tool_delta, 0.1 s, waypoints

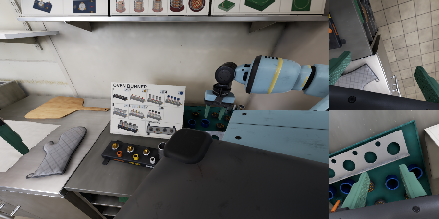R 233 361 444, 0 100 0, -97 0 23, 52. L -314 197 95, 0 100 0, -57 0 -82, 110. Base. Head -55 36. Camera 538, 0 59 81, 100 0 0

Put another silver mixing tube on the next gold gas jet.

R391373508500500497500 L500500500 B500500500 E505500
